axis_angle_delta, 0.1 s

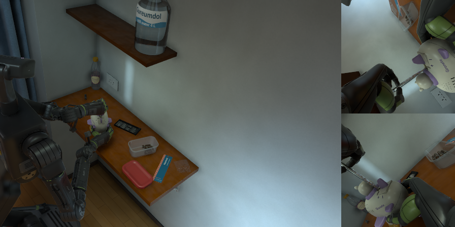R 460 17 80, 45 88 -11, 89 -46 -3, 73, tips 16 3 125, 21 92 126, 4 90 125, -12 85 121, -28 104 102. L 473 29 241, 76 64 -11, -64 77 7, 0, tips 18 -34 107, 19 -52 107, 6 -46 62, -10 -43 56, -22 -42 51. Base. Camera -286 -1063 1271, 61 49 -62, 71 -69 14

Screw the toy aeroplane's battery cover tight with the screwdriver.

right position: 0.0 0.0 0.0; rotation: 0.84 0.49 -0.22 0.1; gripper: 5.8; thumb: 0.4 5.4 -1.3; index: -0.1 -3.7 -0.5; middle: 0.1 -2.0 -0.2; ring: 0.0 0.0 0.0; little: 0.0 0.1 -0.1
left position: 0.2 0.2 -0.8; rotation: -0.35 0.25 -0.91 3.8; thumb: 0.1 -1.5 -0.7; index: 0.4 1.7 -1.5; middle: 0.0 0.0 -0.1; ring: 0.0 0.0 0.0; little: 0.0 0.0 0.0
base: 0.0 0.0 0.0
